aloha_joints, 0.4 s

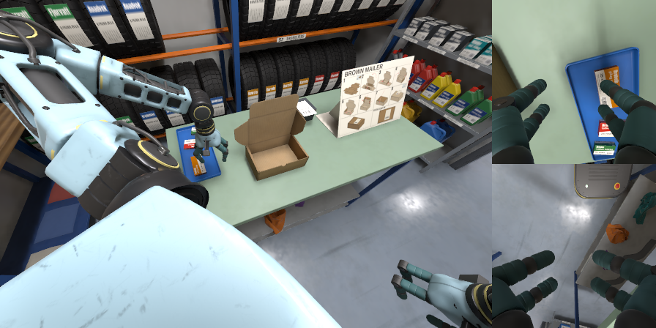R joints 41 67 -48 136 75 -99 -30, 341 -228 1028, 1 1 -100, -1 100 1, 39, tips 19 -28 112, 19 27 112, -19 27 112, -19 -28 112. L joints 27 116 -56 132 91 -55 -16, 282 418 991, 0 0 -100, -78 63 0, 65, tips 19 40 131, 19 -42 131, -19 -41 131, -19 41 131. Torso joints 800. Base. Head 46 55. Camera 102 52 1490, 40 41 -82, 72 -70 0
[0.472, 2.024, -0.979, 2.301, 1.596, -0.968, -0.273, 0.58, 0.019, 0.040, 0.131, 0.019, -0.042, 0.131, -0.019, -0.041, 0.131, -0.019, 0.041, 0.131, 0.718, 1.169, -0.830, 2.376, 1.308, -1.726, -0.515, 0.35, 0.019, -0.028, 0.112, 0.019, 0.027, 0.112, -0.019, 0.027, 0.112, -0.019, -0.028, 0.112, 0.800, 0.000, 0.000, 0.000, 0.798, 0.959]

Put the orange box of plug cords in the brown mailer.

[0.481, 2.144, -1.203, 2.169, 1.702, -0.783, -0.312, 0.55, 0.019, 0.039, 0.132, 0.019, -0.039, 0.131, -0.019, -0.039, 0.131, -0.019, 0.039, 0.131, 0.719, 1.167, -0.830, 2.374, 1.307, -1.727, -0.517, 0.35, 0.019, -0.028, 0.112, 0.019, 0.027, 0.112, -0.019, 0.028, 0.111, -0.019, -0.028, 0.112, 0.800, 0.000, 0.000, 0.000, 0.797, 0.959]
